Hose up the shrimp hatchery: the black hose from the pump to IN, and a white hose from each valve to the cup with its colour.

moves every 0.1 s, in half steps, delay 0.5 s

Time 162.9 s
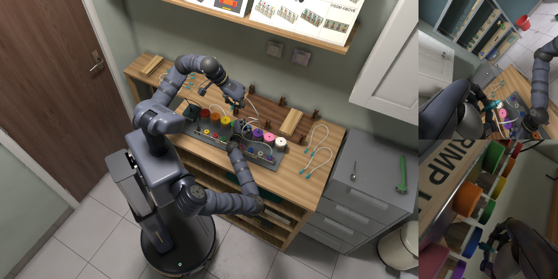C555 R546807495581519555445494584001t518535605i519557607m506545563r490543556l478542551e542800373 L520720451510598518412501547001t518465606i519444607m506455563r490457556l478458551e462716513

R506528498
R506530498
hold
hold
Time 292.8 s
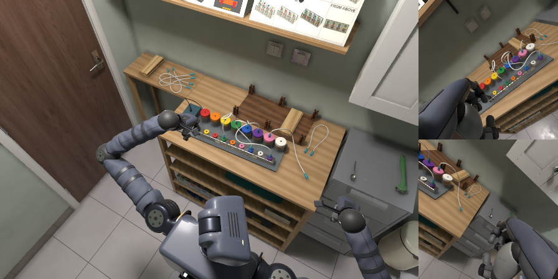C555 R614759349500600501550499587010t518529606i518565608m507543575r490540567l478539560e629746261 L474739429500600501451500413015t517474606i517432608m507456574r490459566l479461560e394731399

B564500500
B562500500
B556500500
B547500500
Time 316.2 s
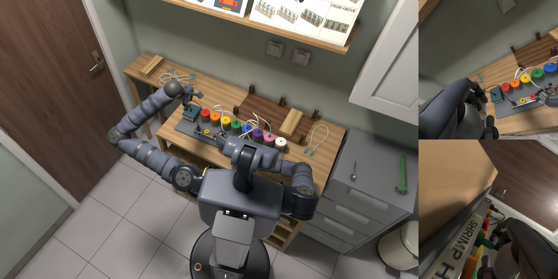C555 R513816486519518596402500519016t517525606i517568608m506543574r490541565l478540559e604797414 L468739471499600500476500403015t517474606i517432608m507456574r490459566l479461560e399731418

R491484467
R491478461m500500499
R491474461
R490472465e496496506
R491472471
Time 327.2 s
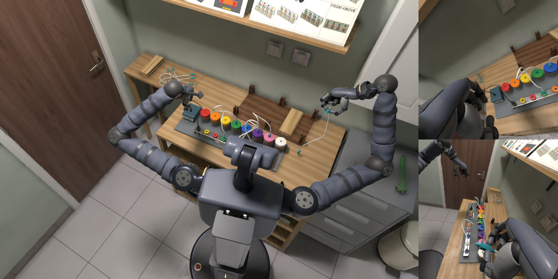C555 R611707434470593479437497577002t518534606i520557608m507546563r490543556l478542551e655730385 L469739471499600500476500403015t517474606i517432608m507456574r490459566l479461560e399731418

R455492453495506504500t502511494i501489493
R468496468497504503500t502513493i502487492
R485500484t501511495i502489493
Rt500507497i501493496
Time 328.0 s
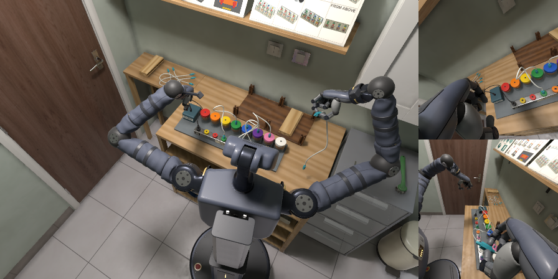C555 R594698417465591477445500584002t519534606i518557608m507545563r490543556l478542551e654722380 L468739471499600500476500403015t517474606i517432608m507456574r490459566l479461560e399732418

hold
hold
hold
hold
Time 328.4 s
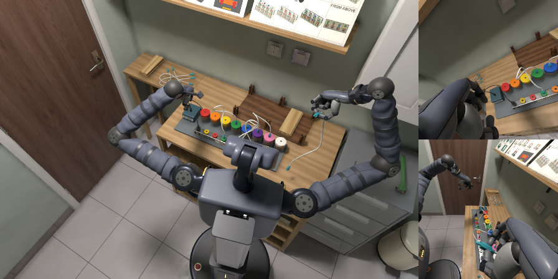C555 R594698417464591477445500584002t519534606i518557608m507546563r490543556l478542551e654722380 L469739471499600500476500403015t517474606i517432608m507456574r490459566l479461560e399732418

R499500503 B500500498
R497500503 L503500501 B500500495
R497500503500498500500 L508500503500502500500 B500500492
R497500503 L513500505 B500500489
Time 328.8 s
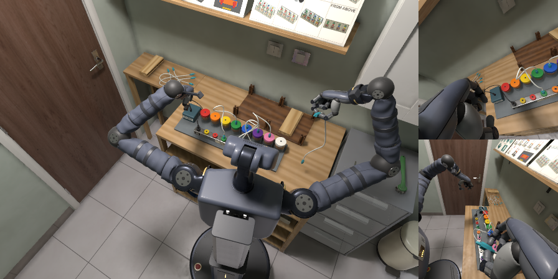C555 R594698417464591477445500584002t519534606i518557608m507546563r490543556l478542551e655722380 L469739471499600500476500403015t517474606i517432608m507456574r490459566l479461560e399732418

R494500507500498500500 L513500505500504500500 B500500486
R491500510500496500500 L512500503 B500500484
R488500512500494500500 L510500502500502500500 B500500482
R487500515500494500500i502492495 L508500503 B500500480
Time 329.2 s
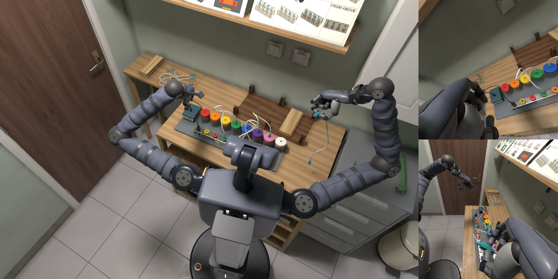C555 R594698417464591477446500584002t519534606i518557608m507545563r490543556l478542551e655722379 L470739472499600500475500403015t517474606i517432608m507456574r490459566l479461560e400731420

R485498516502494499500 L508500503500502500500 B500500479
R484500517502494499500 L507500501 B500500478
R481500521500492500500 L505500502 B500500477
R480500522500492500500 B500500476
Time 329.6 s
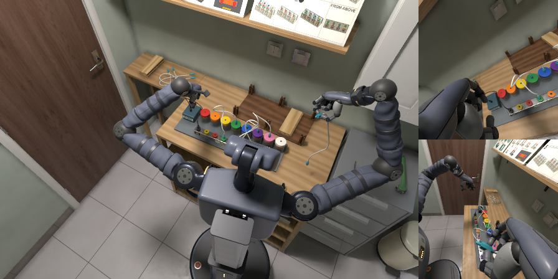C555 R595698416464590477447500585002t519534606i518557608m507546563r490543556l478542551e655722375 L480739475499600500468500405015t517474606i517432608m507456574r490459566l479461560e405730427

R480500522500492500500 L503500501500502500500 B500500477
R480500521500492500500 B500500477
R478500522500492500500 B500500478
R479500523500492500500 L497498499 B500500479
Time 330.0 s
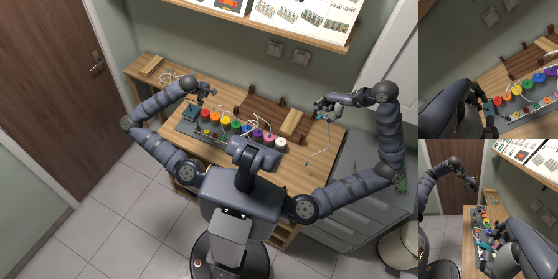C555 R596698415464591478448500586002t519534606i519557608m507546563r490543556l478542551e655721371 L490739478499600500461500408015t517474606i517432608m507456574r490459566l479461560e411730436

R481500522500492500500 L494500499500498500500 B500500481
R482498519500492500500 L494500499 B500500483
R484498519500492500500 L492500498500498500500 B500500485
R484500516500494500500 L492498499 B500500487
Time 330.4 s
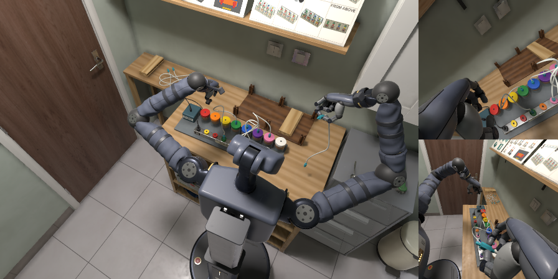C555 R597698414464591478449500586002t519534606i519557608m507546563r490543556l478542551e654720368 L498739480499600500454500411015t517474606i517432608m507456574r490459566l479461560e418730443

R486500515500494500500 L490500497500498500500 B500500490
R487500512 L489500498 B500500493
R490500510500496500500 L487500500500498500500 B500500496
R492500509 L486498498500496500500
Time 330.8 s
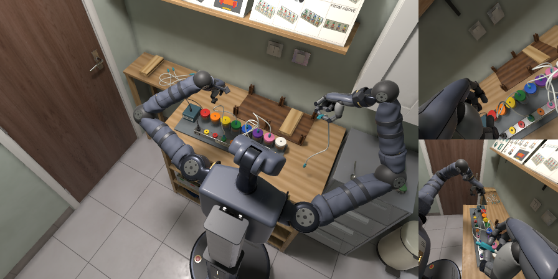C555 R596698415464591478448500586002t519534606i519557608m507546563r490543556l478542551e652719367 L503739481499600500451500413015t517474606i517432608m507456574r490459566l479461560e422730448

R495500506500496500500 L488498497
R495500504 L492500499
R497498502e499494498 L496500498
L499500498
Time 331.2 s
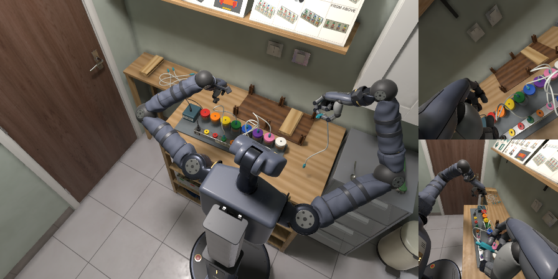C555 R595698416464591477447500585002t519534606i519557608m507546563r490543556l478542551e651718367 L504739481499600500450500413015t517474606i517432608m507456574r490459566l479461560e423731449

hold
hold
hold
hold
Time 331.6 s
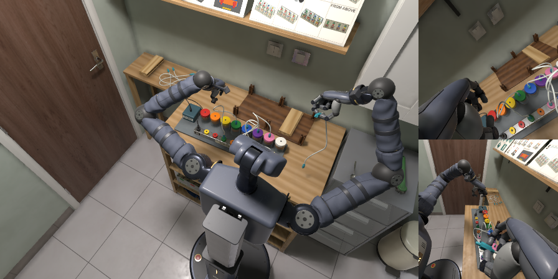C555 R594698417464591477446500584002t519534606i519557608m507546563r490543556l478542551e650718368 L502739481499600500451500413015t517474606i517432608m507456574r490459566l479461560e422732448

hold
hold
hold
hold
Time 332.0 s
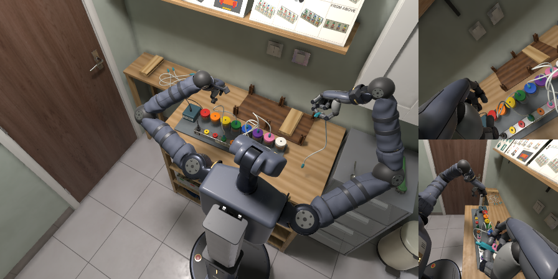C555 R594698417464591477446500584002t519534606i519557608m507545563r490543556l478542551e650717368 L502739481499600500451500413015t517474606i517432608m507456574r490459566l479461560e422732448

hold
hold
hold
hold
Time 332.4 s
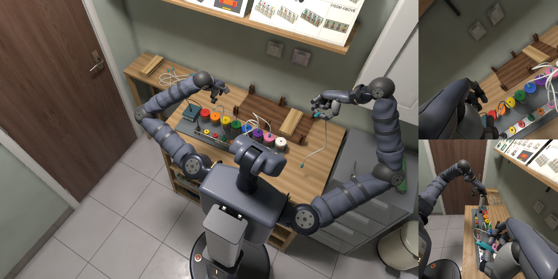C555 R594698417464591477446500584002t519534606i519557608m507546563r490543556l478542551e650717368 L502739481499600500451500413015t517474606i517432608m507456574r490459566l479461560e422732448

hold
hold
hold
hold
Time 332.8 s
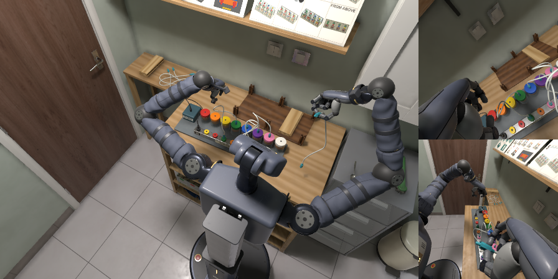C555 R594698417464591477446500584002t519534606i519557608m507546563r490543556l478542551e650717368 L502739481499600500451500413015t517474606i517432608m507456574r490459566l479461560e422732448

hold
L520498493504508505500t501497501i501503500
L541496484506516511500t501496499i501504498r500500499l500500499
L563494477509524516500t500498500i500502500l499500500
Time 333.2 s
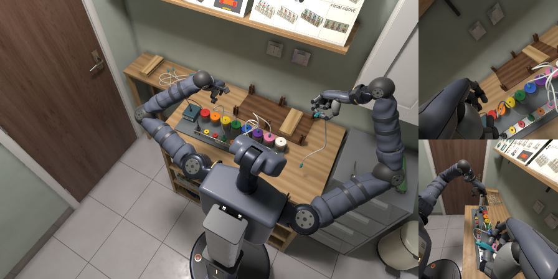C555 R594698417464591477446500584002t519534606i519557608m507546563r490543556l478542551e650717368 L502739481499600500451500413015t517474606i517432608m507456574r490459566l479461560e422732448

L580494470515532519500t500496498i500505498m500500499r500500499l500500499
L595494460520540523500t500500501i500500501m499500500r499500500l500500501
L604494451524546525500t500497499i500504499m500500499r500500499l501500499e585442536
L604494446528550524500t500502501i500498501m500500501r500500501l500500501e589440528
L601494441531552521500
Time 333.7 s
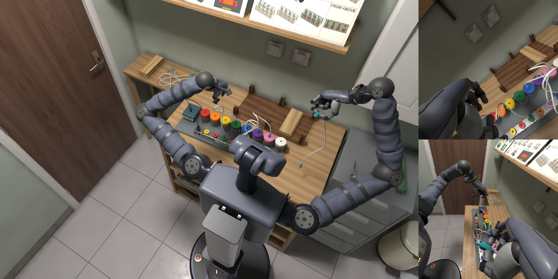C555 R594697417465591477446500584002t519534606i519557608m507546563r490543556l478542551e650717368 L509738478493600505442500418010t518471606i518435607m507456574r490460566l479461559e428727453

L597496439532552519500
L594498439534550515500
L591500438536550511500e582462503
L590500437536552508500e579466498
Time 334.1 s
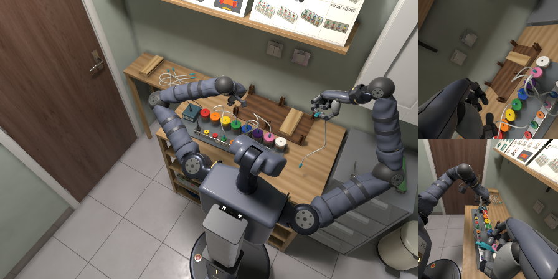C555 R594698417464591477446500584002t519534606i519557608m507546563r490543556l478542551e650717368 L530737469480594526419499441007t517469606i518438607m506457573r490460565l479461559e445716460

L588504434536552505500e576474498
L586510435536552501500e573484497
L583524437536552498500
L578538438536552495500
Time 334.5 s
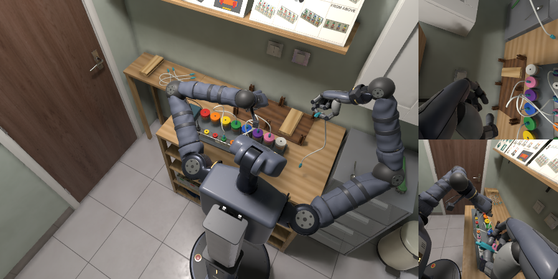C555 R594698417464591477446500584002t519534606i519557608m507545563r490543556l478542551e650717368 L551736458485581556403499475010t517471606i518435608m506456574r490460567l478461560e465706463

L574556439536550491500
L566574442533546487500
L556592448528542487500
L543604455523536487500e569568518
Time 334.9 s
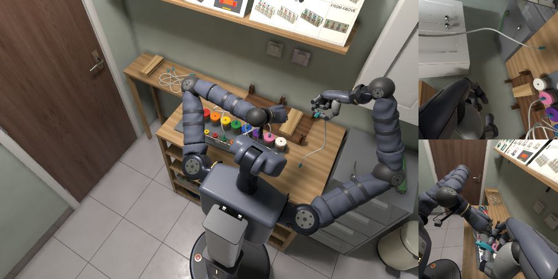C555 R594697417464591477446500584002t519534606i519557608m507546563r490543556l478542551e650717368 L568737446505565576400498508010t517471606i518435608m506456574r490460567l478461560e481702462

L529612463517530490500e564580514
L521618469514526489500e556594515
L517620472513522490500e548602517
L515618476511520492500e532624513
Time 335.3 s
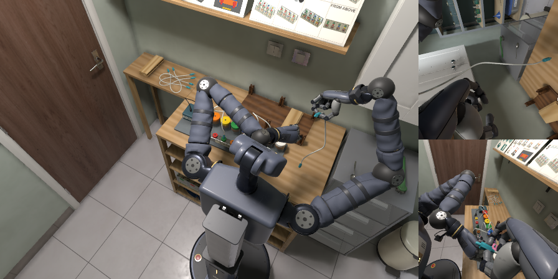C555 R594698417464591477446500584002t519534606i519557608m507546563r490543556l478542551e650717368 L585749433536543583409498541010t517471606i518435608m506456574r490460567l478461560e498710465

Re500498500 L517616482508518491500e505650514
L520612487508518491500e479662509
L522600496510516493500e472632499
L524582502508512494500
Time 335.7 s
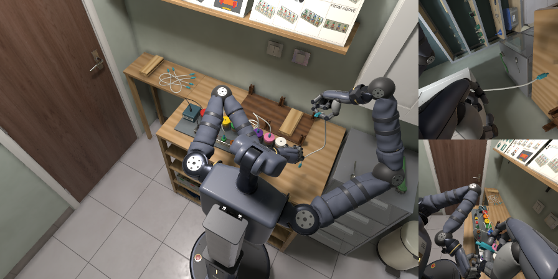C555 R594697417464591477446500584002t519534606i519557608m507546563r490543556l478542551e650717368 L593776425558528577421497561010t517471606i518435608m506456574r490460567l478461560e510729468

L527554512504508495500
L526532515
L515516514502502499500
hold
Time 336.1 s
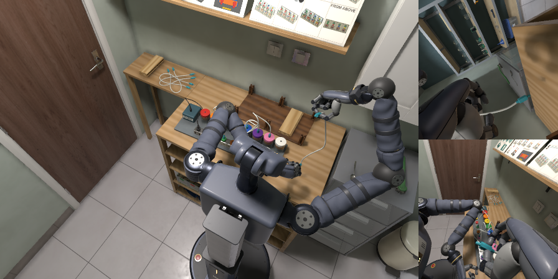C555 R594698417464591477446500584002t519534606i519557608m507546563r490543556l478542551e650717368 L597797421567521571428498569010t517471606i518435608m506456574r490460567l478461560e509760469

hold
L500498500
hold
hold
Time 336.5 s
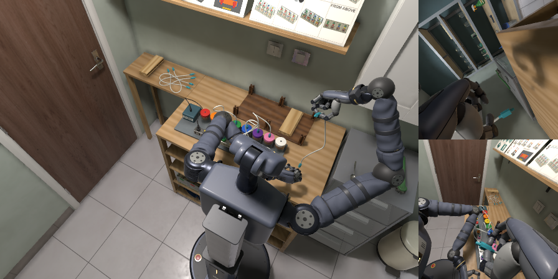C555 R594698417464591477446500584002t519534606i519557608m507546563r490543556l478542551e650717368 L602807424571516568431498572010t517471606i518435608m506456574r490460567l478461560e508766468

hold
hold
hold
hold
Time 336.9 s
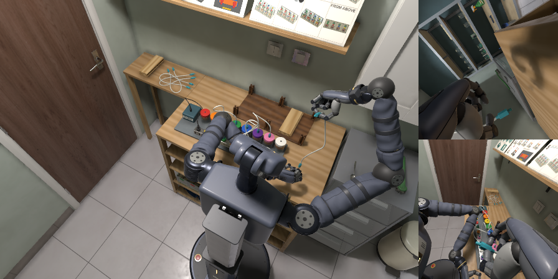C555 R594697417464591477446500584002t519534606i519557608m507546563r490543556l478542551e650717368 L602807424571516568431498573010t517471606i518435608m506456574r490460567l478461560e508766468

L508502514496500501500
L519506528494500502500
L525508536494500502500e494490505
L528508537e498490504
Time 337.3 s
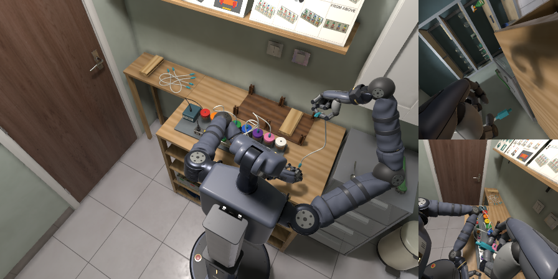C555 R594698417464591477446500584002t519534606i519557608m507546563r490543556l478542551e650717368 L602807424571516568431498573010t517471606i518435608m506456574r490460567l478461560e508766468

L525506529497500500500e501494502
L519504518
Rt500506498i501491495 L510502507
hold
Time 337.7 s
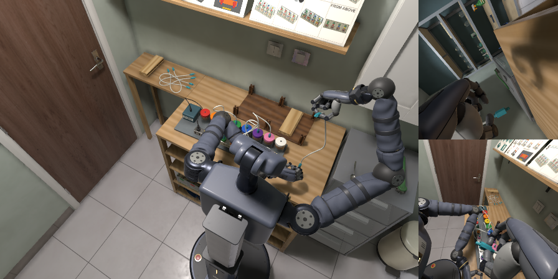C555 R594698417464591477446500584002t519534606i519557608m507546563r490543556l478542551e650717368 L605808428571519568431499573010t517471606i518435608m506456574r490460567l478461560e507765469

hold
hold
hold
hold
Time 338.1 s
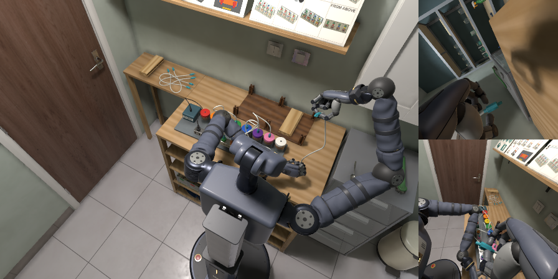C555 R594697417464590477446500584002t518534606i519557608m507546563r490543556l478542551e650717368 L610810433571520568431500572010t517471606i518435608m506456574r490460567l478461560e507764469

hold
hold
Lt500495500i500505500
L502498499498500501500
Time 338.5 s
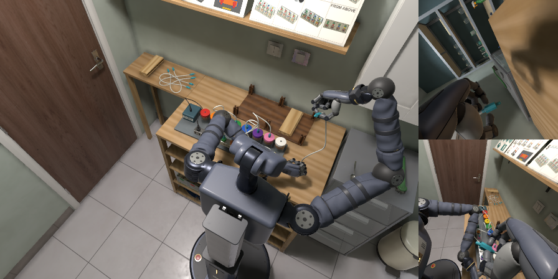C555 R594697417464591477446500584002t518534607i519557608m507546563r490543556l478542551e650717368 L610810433571520567431500572010t517471606i518435608m506456574r490460567l478461560e507764469

Li500505500
L502498499t500498500i501505500
Li501505500
Lt501499498i501503498m500500499r500500499l501500499
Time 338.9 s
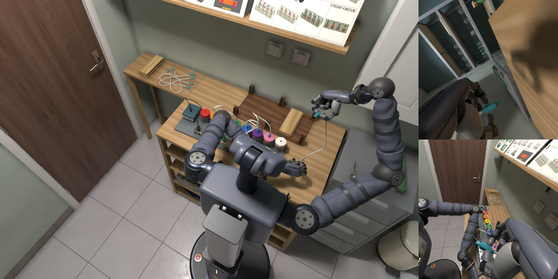C555 R594698417464591477446500584002t518534607i519557608m507546563r490543556l478542551e650717368 L610810433571520567431500572009t517470607i518436608m506456574r490460567l478461560e507764469

R500502500 L500496500t501492494i501508494m500500497r500500497l501500497
R502518506504496495500 L498482501500498500500t502485490i503513490
R506536511509492488500 L498466504500494500500t502484492i503514491m500500497r500500497l501500497
R507556520514488482500 L492460519500484500500t501483491i503517490m500500497r500500497l501500497
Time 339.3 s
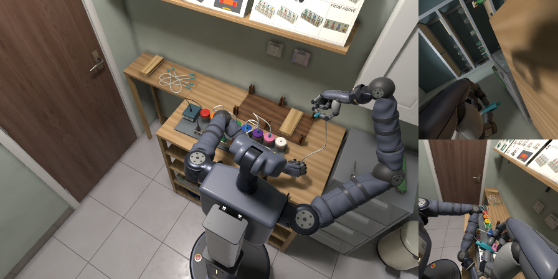C555 R594698417464591477446500584002t518534607i519557608m507546563r490543556l478542551e650717368 L610810433571521567431500572003t517467607i518441608m506456574r490460567l478461560e507764469

R512572529519484475500t500508497i502492495 L485464534500470500500m500500497r500500497e508478501
R514582545524478469500 L479474551500456500500m500500497r500500497l500500498
R514584555529474465500 L475482559502448499500i503517489m500500497r500500497l500500498
R512572559530474467500 L469488569503444500500
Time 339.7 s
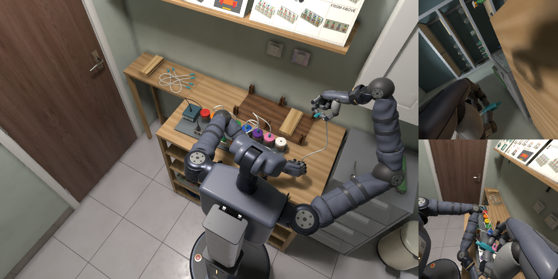C555 R595701418469592478443500582002t518534607i519557608m507545563r490543556l478542551e651719368 L610806433570521569430500571001t519466605i518443607m506456571r490460563l479461557e507761469

R511554557528478471500t500509496i501490494e501520512 L468488574503440500500m500500497r500499497l500499498e520516490
R506534548524484479500t501511494i502489492 L467488575503440500500e522512489
R505522534519488485500t501513493i502487491 L467486573503440500500e522512489
R503510518t501512494i502488492 L469486571503440500500m500499498r499499499l500499499e522512489
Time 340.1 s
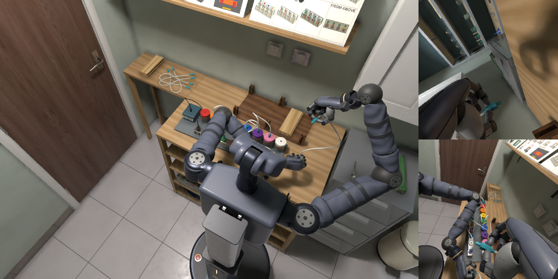C555 R598716426488599489433500575002t518534607i519557608m507545563r490543556l478542551e652727370 L606800442552521583415500553001t519465606i520443608m506456568r490460560l479461554e509760469

R499502506503498498500t500507497i499492495 L471486567503444500500
Ri500492495 L474498558503452500500
L479512546503462500500i504517488r500498499l500499500
Rt501507497 L488524527502478499500
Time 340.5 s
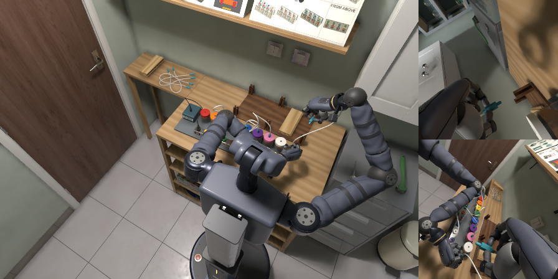C555 R601727438507599508423500564002t518534606i520557607m507545563r490543556l478542551e652730373 L597798458513520597401500513001t518465606i518443608m507456564r490459557l479460552e512763467

L494530512500490500500
L498520504
L500508500
hold
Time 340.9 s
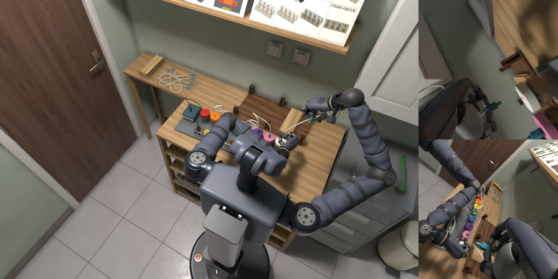C555 R601727439509599511422500562002t518534606i519557608m507545563r490543556l478542551e652730373 L589797473473518595404499473001t518465606i518443608m507455563r490458556l478459551e516766465

hold
hold
hold
R500500500
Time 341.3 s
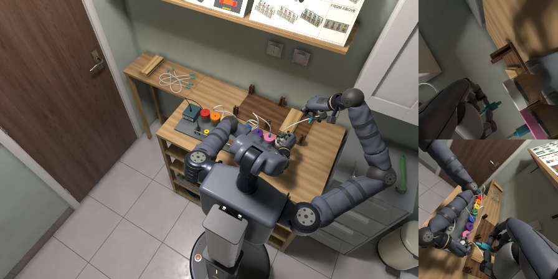C555 R601727439509599511422500562002t518534606i519557608m507545563r490543556l478542551e652730373 L589801474469518593405499469001t518465606i518443608m507455563r490457556l478458551e516769464

L499500498
L499508496
L501518492
L500522493503500500500
L500524497
L500520500500500500500
L500514500
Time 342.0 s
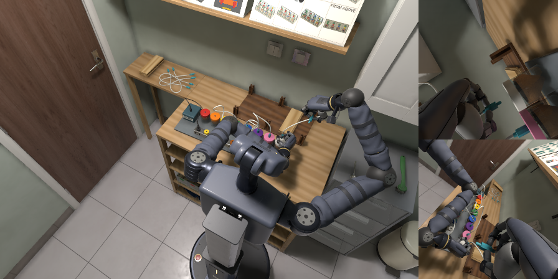C555 R601727439509599511422500562002t518534606i519557608m507545563r490543556l478542551e652730373 L588801474469518593405499469001t518465606i518443608m507455563r490457556l478458551e517769463

L500508500
L499506498e503496500
hold
hold
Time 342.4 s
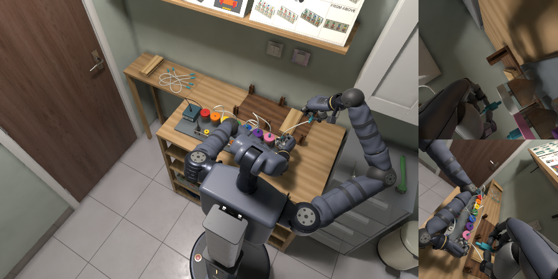C555 R601727439509599511422500562002t518534606i519557608m507545563r490543556l478542551e652730373 L589806473469517594405499469001t518465606i518443608m507455563r490457556l478458551e517772462

hold
L497504500
L497508500t503477486i505522482
L496514501t504476484i506524480
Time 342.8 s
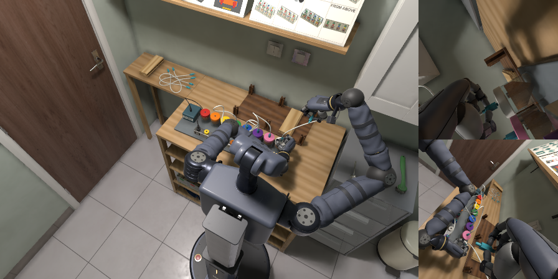C555 R601727439509599511422500562002t518534606i519557608m507545563r490543556l478542551e652730373 L589807473469517594405500469001t518465606i518443608m507455563r490457556l478458551e518772462

L496518501t504474483i506525479
L493518500
L493520500
L494524502
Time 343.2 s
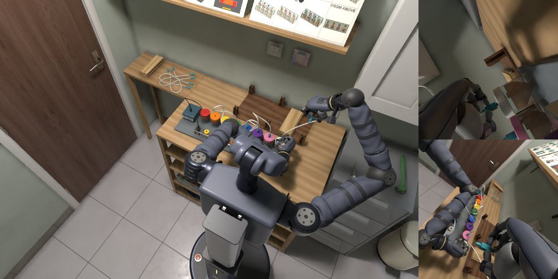C555 R601727439509599511422500562002t518534606i519557608m507545563r490543556l478542551e652730373 L589807473469517594405500469001t517465606i518443608m507455563r490457556l478458551e518772462

L494528502
L492524503
hold
L493522500
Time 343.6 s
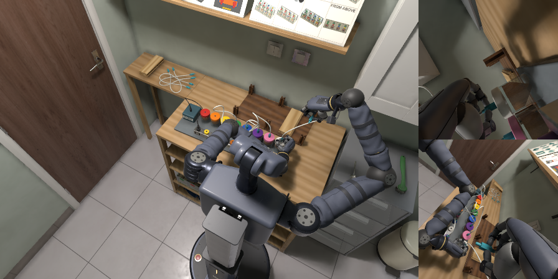C555 R601727439509599511422500562002t518534606i519557608m507545563r490543556l478542551e652730373 L588808473469517594405501469000t517464606i518442608m507455563r490457556l478458551e517773462

hold
hold
L497510500500500503500t506478484i506525482
L499502498500500500500t503489494i503513493
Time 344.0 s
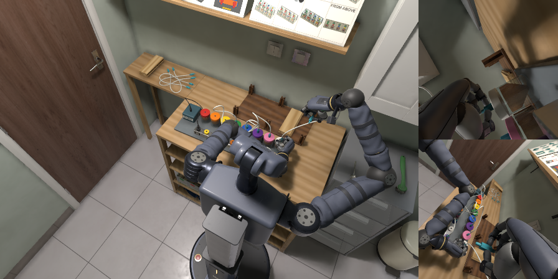C555 R601727439509599511422500562002t518534606i519557608m507545563r490543556l478542551e652730373 L588810473470517594405501469000t515463606i518441609m507455563r490457556l478458551e517774462

L499500498t500501500i500501500
L498502497t499502500i499498500
L495500481t499503500i496497499
L494492462498502501500t500504500i499497499
L492482440494508499500t500508500i498492498m500501504r500501502l500501501e509496496
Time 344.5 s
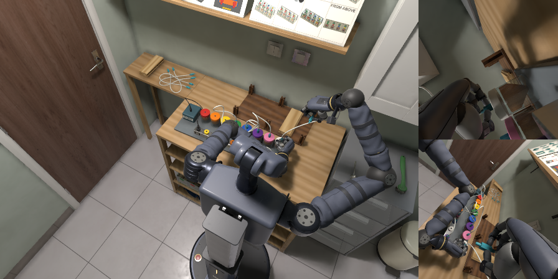C555 R601727439509599511422500562002t518534606i519557608m507545563r490543556l478542551e652730373 L588809473470517594405502469000t516463606i520442609m507455563r490457556l478458551e517774462

L490472427488514497500t501507500i499493499m500501506r500502506l501502505e504490502
L484460419476526498500i499496499m500500506r500501504l500501503e485484514
L481450422466538498500m500500506r500503504l501502503e462480526
L477446437460544497500t501501500m500500505r500502504l501502503e441470538
